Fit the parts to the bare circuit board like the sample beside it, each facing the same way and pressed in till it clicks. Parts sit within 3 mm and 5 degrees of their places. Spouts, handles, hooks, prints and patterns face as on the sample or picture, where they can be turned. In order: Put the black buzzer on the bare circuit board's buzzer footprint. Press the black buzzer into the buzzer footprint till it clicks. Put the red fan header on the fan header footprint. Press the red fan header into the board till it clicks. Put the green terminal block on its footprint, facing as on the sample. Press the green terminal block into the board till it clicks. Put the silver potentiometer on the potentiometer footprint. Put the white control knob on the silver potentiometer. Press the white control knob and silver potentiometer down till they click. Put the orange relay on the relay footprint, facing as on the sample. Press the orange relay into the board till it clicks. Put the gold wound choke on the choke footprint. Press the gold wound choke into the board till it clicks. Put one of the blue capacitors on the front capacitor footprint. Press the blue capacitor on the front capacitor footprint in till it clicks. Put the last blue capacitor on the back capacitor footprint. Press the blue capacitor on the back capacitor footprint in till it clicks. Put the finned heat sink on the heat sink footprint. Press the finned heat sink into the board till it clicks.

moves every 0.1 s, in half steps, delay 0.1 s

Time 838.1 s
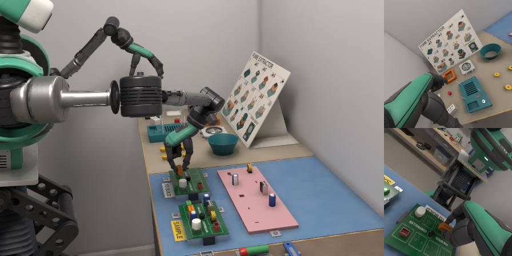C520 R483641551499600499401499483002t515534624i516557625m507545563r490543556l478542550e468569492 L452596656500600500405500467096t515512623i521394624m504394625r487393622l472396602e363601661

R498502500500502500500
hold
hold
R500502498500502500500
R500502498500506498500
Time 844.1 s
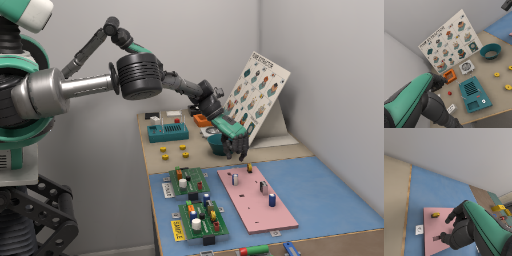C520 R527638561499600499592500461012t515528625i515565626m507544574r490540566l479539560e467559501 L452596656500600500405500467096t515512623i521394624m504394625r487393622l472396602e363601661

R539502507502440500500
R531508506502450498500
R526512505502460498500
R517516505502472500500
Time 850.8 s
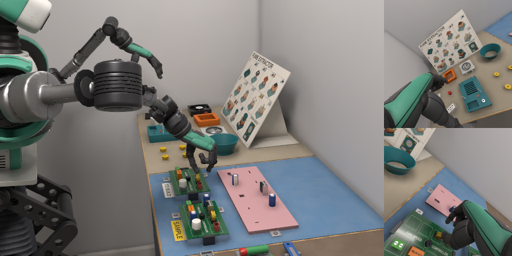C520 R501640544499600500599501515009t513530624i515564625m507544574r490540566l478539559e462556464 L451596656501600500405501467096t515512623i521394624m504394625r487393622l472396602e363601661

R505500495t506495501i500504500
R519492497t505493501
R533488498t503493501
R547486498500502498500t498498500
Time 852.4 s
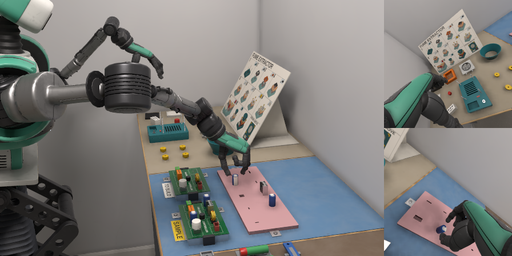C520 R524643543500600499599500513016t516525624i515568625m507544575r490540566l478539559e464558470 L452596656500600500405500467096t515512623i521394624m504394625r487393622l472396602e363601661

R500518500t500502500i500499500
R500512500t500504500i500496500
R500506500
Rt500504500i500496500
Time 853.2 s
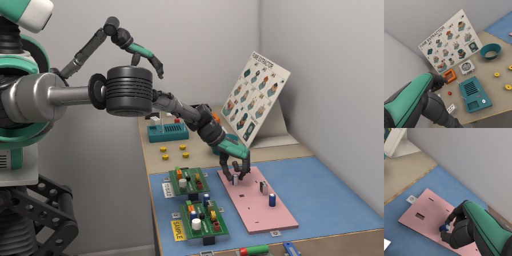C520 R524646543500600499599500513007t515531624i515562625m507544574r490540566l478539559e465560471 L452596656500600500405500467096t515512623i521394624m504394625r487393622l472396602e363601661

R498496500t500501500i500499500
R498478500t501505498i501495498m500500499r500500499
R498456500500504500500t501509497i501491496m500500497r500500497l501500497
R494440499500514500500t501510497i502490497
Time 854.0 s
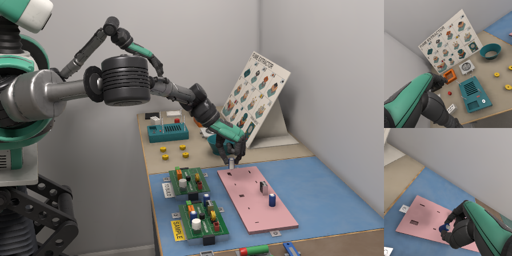C520 R522633543500600500600500494005t515532624i516560625m507544571r490540562l479539556e464554470 L452596656500600500405500467096t515512623i521394624m504394625r487393622l472396602e363601661

R471500501498566500500m500500497r500500497l500500498
R468500498498574500500
R464500499500578502500i501490497m500500497r500501498l500501498
R464500499500580502500
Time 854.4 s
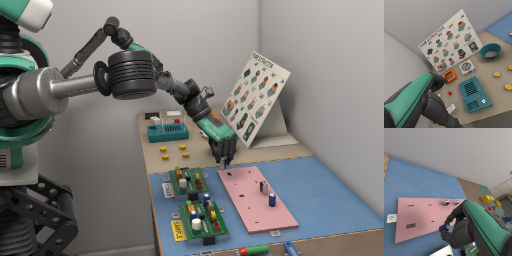C520 R515632542500600500581500442004t515533624i516560625m507544567r491540559l479540553e466554480 L452596656500600500405500467096t515512623i521394624m504394625r487393622l472396602e363600660

R465500500498582500500m500500497r499501498
R465502500498582500500
R464502499500580502500m500501498r499501499l500501499
R464500499500580502500e501512539
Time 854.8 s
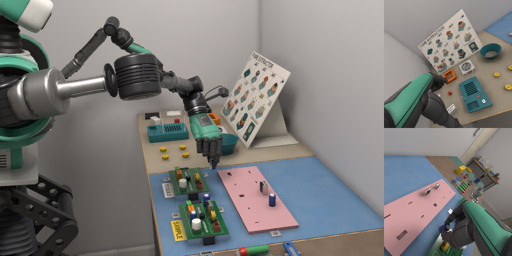C520 R507632542500600500534499406005t515533624i516560625m507544564r490541557l479541552e467557491 L452596656500600500405500467096t515512623i521394624m504394625r487393622l472396602e363600660

R464500497500582502500e498500532
R465498500500582502500r500502499e497492530
R465498500500580500500e499498518
R466500498500580500500e500506498
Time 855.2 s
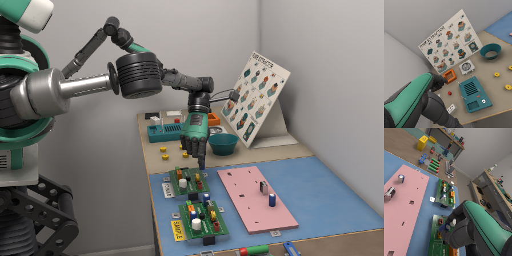C520 R499632542500600499474499404005t515533624i516560625m507545563r490543556l478542551e467558498 L452596656500600500405500467096t515512623i521394624m504394625r487393622l472396602e363601661

R466502496500580502500
R466502498500580502500
R468500498500576500500
R470500499502570500500
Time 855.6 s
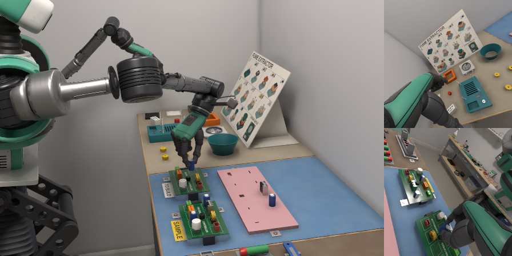C520 R491632542499600499424499435005t515533624i516560625m507545563r490543556l478542551e467560496 L452596656500600500405500467096t515512623i521394624m504394625r487393622l472396602e363601661

R472502497502564500500
R476516498500554500500
R482530499500542500500
R488538500502530500500
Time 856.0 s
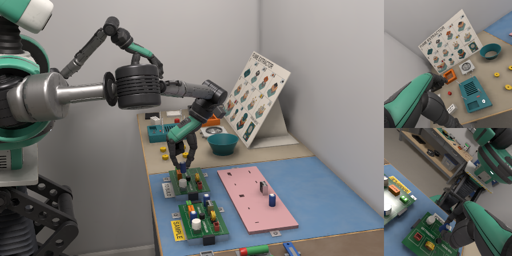C520 R486634541500600499405499470005t515533624i516560625m507545563r490543556l478542551e467562486 L452596656500600500405500467096t515512623i521394624m504394625r487393622l472396602e363601661

R492536499502518500500
R496522499500508500500
R498506500
hold
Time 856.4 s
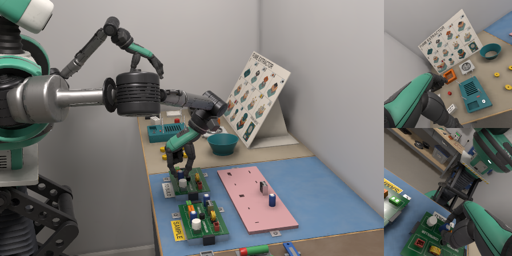C520 R484641541499600499401499486005t515533624i516560625m507545563r490543556l478542551e467565483 L452596656500600500405500467096t515512623i521394624m504394625r487393622l472396602e363601661

hold
R502500500501500504500
R502502498501500508500
R502504498501500506500
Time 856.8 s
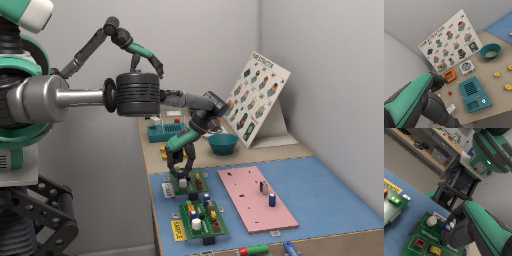C520 R484641541497600499401497486005t515533624i516560625m507545563r490543556l478542551e467565484 L452596656500600500405500467096t515512623i521394624m504394625r487393622l472396602e363601661

R502504500
R500506500
R498506500
R498506500
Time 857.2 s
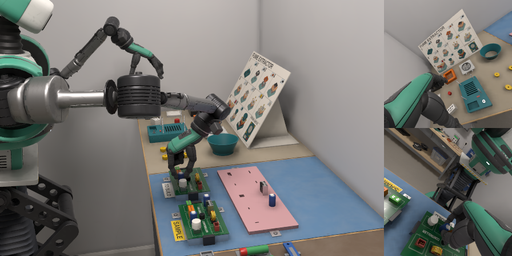C520 R485642541495600500401495486005t515533624i516560625m507545563r490543556l478542551e468567484 L452596656500600500405500467096t515512623i521394624m504394625r487393622l472396602e363601661

R500504500
hold
hold
Rt501507498i501492497
R500498500t500502499i500497499
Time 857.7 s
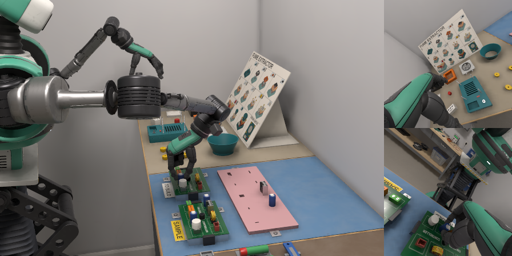C520 R484643541495600500401495486005t515533624i516560625m507545563r490543556l478542551e468567485 L452596656500600500405500467096t515512623i521394624m504394625r487393622l472396602e363601661

Rt500499500i500501500
Rt500499500i500502500
Rt500499500i500502500
R500498500t500498500i500502500
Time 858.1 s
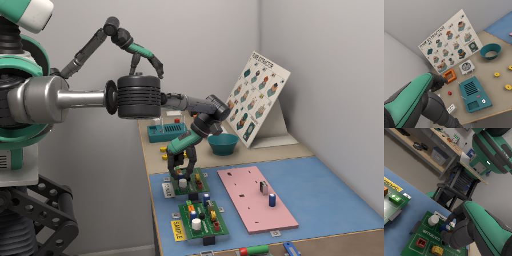C520 R484643541495600500401495486008t515531624i516561625m507545563r490543556l478542551e468567485 L452596656500600500405500467096t515512623i521394624m504394625r487393622l472396602e363601661

R500496500t500497500i500503500
R498490500i499504500m500500502r500499502l500499501
R496478499m500498506r500496503l501497503
R494468499m500497505r500499505l501498505
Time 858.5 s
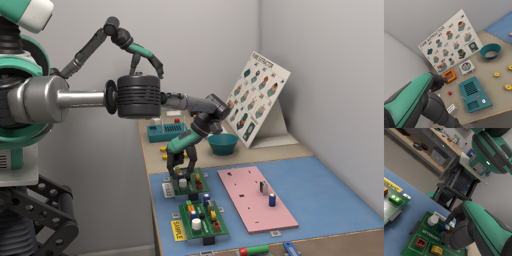C520 R484642541495600500401495486012t515528624i515565625m507545563r490543556l478541551e468567484 L452596656500600500405500467096t515512623i521394624m504394625r487393622l472396602e363601661

R480476496499498496500t500499501m499500503r500499503
R467492494499498494500m499498504r500501505l500500502
R474504495499498496500l500500502
R490510498m500499504
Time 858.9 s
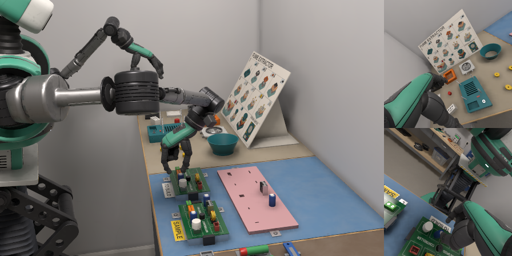C520 R481637541498600499401498485013t515527624i515567625m506543568r490541561l479539555e467563480 L452596656500600500405500467096t515512623i521394624m504394625r487393622l472396602e363601661

R498514500r500500502l500500502
R500516500
R500522498t500499500m500501501l501500502
R500524498m500501501r500499501
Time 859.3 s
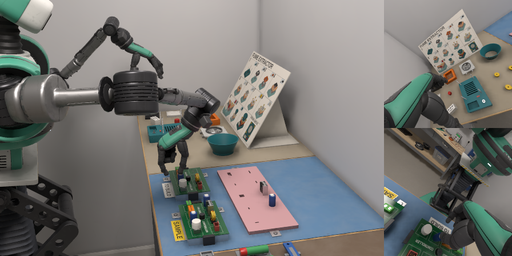C520 R479638541500600499401499484012t515528624i515567625m506542572r490541565l478539558e467564480 L451596656500600500405500467096t515512623i521394624m504394625r487393622l472396602e363601661

R500524498m500501501
Rm500501501
Rt499498501m500501501
Rm500501501
R499520496t498497501
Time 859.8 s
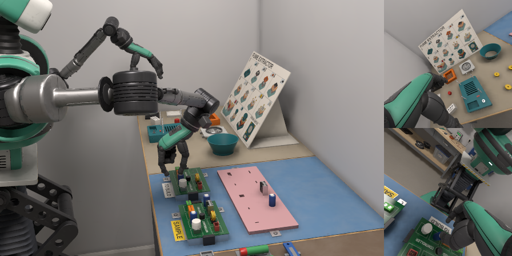C520 R480639541501600499401501484012t516528624i515567625m506543573r490540566l479539559e467564480 L451596656500600500405501467096t515512623i521394624m504394625r487393622l472396602e363601661

R499508496
R500496498t498494502i500502500
R505490497501494504500
R509486496502488502500
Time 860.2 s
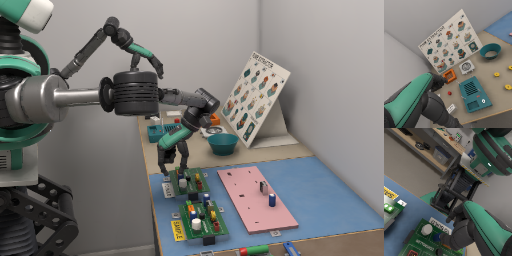C520 R480638540500600499401499484016t514524625i515568625m506544574r490540566l479539559e467564480 L452597656500600500405500467096t515512623i521394624m504394625r487393622l472396602e363601661

R516486493500476500500t501501499
R524488490500466500500
R533492486500456500500t501502499
R540498483500446500500
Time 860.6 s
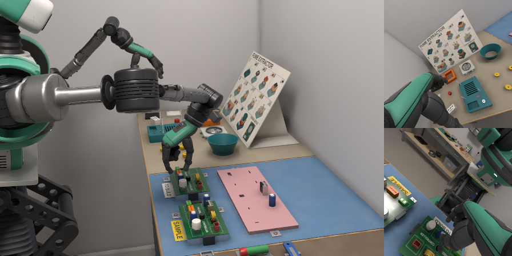C520 R484635538499600500407499464017t515524624i515569625m506544574r490540566l479539559e467563482 L452596656500600500405500467096t515512623i521394624m504394625r487393622l472396602e363601661

R547500478498436500500
R551500477498430500500
R553500477500426498500
R555500476500422498500e498482510
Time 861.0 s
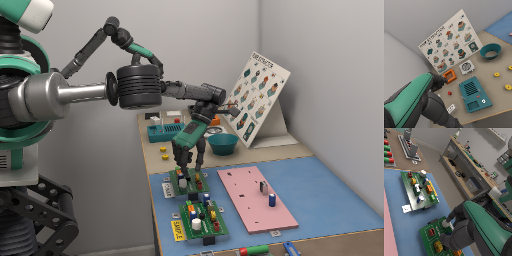C520 R494635534499600499435499424017t515524624i515569625m506544574r490540566l479539559e468562489 L452596656500600500405500467096t515512623i521394624m504394625r487393622l472396602e363601661

R556500474500422500500e498480502
R558500474500422498500e498478491
R558500474500422498500
R558500474500422498500
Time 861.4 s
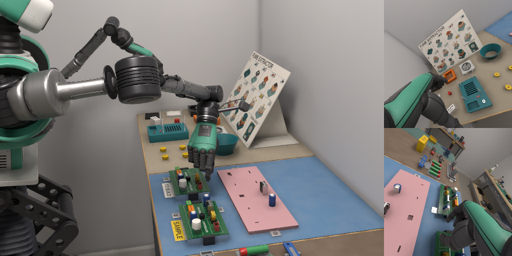C520 R507636529499600500487500401017t515524624i515569625m506544574r490540566l479539559e467559489 L452596656500600500405500467096t515512623i521394624m504394625r487393622l472396602e363601661

R558500474500422498500
R556500474500420498500
R556500474500420498500
R556500474502422498500e488504433
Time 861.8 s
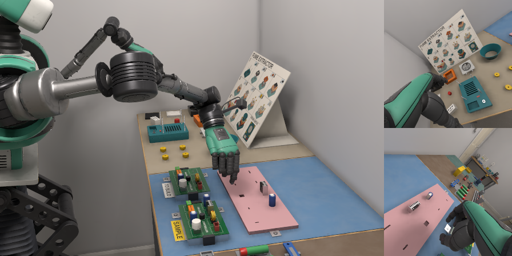C520 R518636524499600499538500407017t515524624i515569625m506544574r490540566l479539559e466555481 L452596656500600500405500467096t515512623i521394624m504394625r487393622l472396602e363601661

R557500476502422498500
R558500474502422498500
R555498476502424498500e479512435
R551500477502426498500e481526440
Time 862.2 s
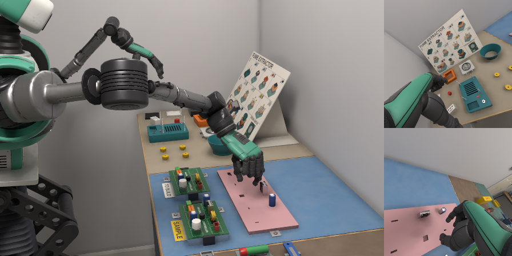C520 R532636518499600499586501450017t515524624i515569625m506544574r490540566l479539559e463555468 L452596656500600500405500467096t515512623i521394624m504394625r487393622l472396602e363601661

R547500478502432498500
R544500480502440498500
R536508482502450498500
R529518487502460498500
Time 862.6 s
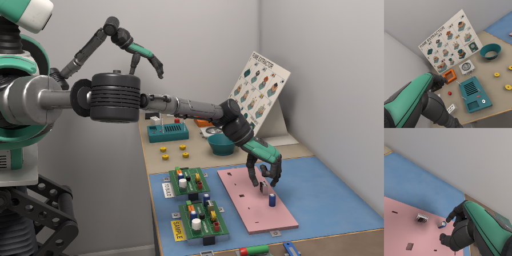C520 R542636513498600499600502496017t515524624i515569625m506544574r490540566l479539559e460560458 L452596656500600500405500467096t515512623i521394624m504394625r487393622l472396602e363601661

R520522491502472498500
R513520494502482498500
R507510497
hold
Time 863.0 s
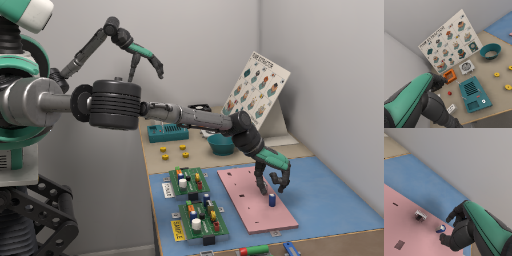C520 R546641512499600500599501515017t515524624i515569625m506544574r490540566l479539559e460563457 L452596656500600500405500467096t515512623i521394624m504394625r487393622l472396602e363601661

hold
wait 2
R500510500500498500500
R500520502500496500500
R500524502
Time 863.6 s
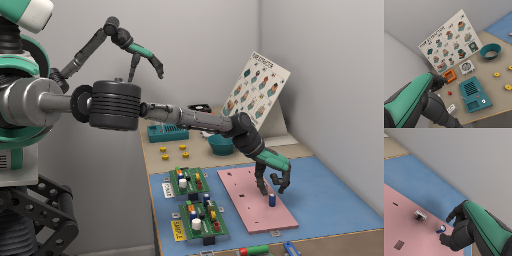C520 R546641512499600500599501515017t515524624i515569625m506544574r490540566l479539559e460563457 L452596656500600500405500467096t515512623i521394624m504394625r487393622l472396602e363601661

R500520500t500503500i500497500
R500514500t500505500i500495500
R500506500i500495500
R498502500t500504500i500494500
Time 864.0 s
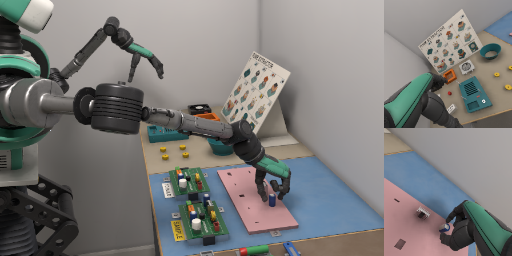C520 R546646512499600500599501516013t515527624i515567626m506544574r490540566l479539559e460565458 L452596656500600500405500467096t515512623i521394624m504394625r487393622l472396602e363601661

Rt500504500i501494500
Rt500504500i501494500
Rt500504500i501494500
Rt500503499i500496499
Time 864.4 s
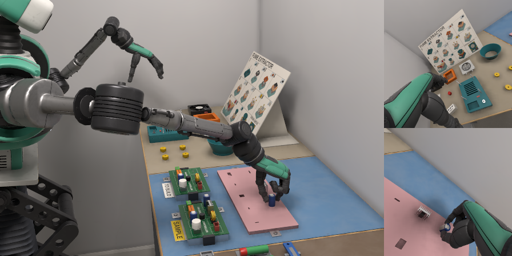C520 R546646512499600500599501516006t515531625i516561626m506544574r490540566l479539559e460565458 L452596656500600500405500467096t515512623i521394624m504394625r487393622l472396602e363601661

R500498500t501507498i501492497m500500498r500500498l500500498
R500486500t501511496i502488495m500500497r500500497
R498470502i502489496m500500497r500500497l501500497
R493462507t501513496i502488496m500500497r500500497
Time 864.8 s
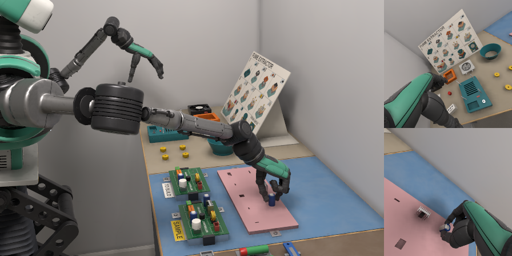C520 R546645512499600500599501516005t515531624i516559625m507544572r490540564l479539558e460565458 L452597656500600500405500467096t515512623i521394624m504394625r487393622l472396602e363601661

R483466515m500500497r500500497l501501498
R468480531m500500497r500500497l500500498
R455492545e500484502
R445498555m500500497r500501497l500500498
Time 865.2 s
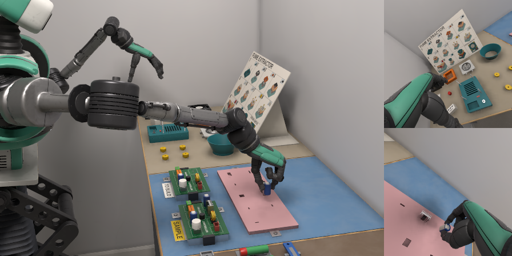C520 R542639516499600500599501516005t515532624i516559625m507544569r490540561l479540555e459562456 L452596656500600500405500467096t515512623i521394624m504394625r487393622l472396602e363601661

R438498562500502500500
R431500565
R431500569m500500497r500501498l500501498
R431500569
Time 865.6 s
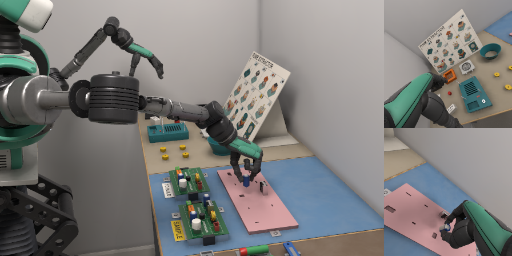C520 R531639526500600500599500515005t515532624i516559625m507544566r490541558l479540553e459560457 L452596656500600500405500467096t515512623i521394624m504394625r487393622l472396602e363601660

R431500569500502502500
R431500569t502512497m500501499r499501499l500501499e516492537
R431500567e515492539
R431498565e514492543
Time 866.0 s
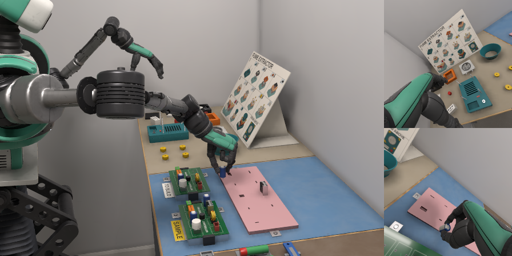C520 R513639543499600500599501514005t515532624i516559625m507544563r490542556l478541551e462559463 L452596656500600500405500467096t515512623i521394624m504394625r487393622l472396602e363601661

R435498565500500500500
R443502559
R449512548
R463512534
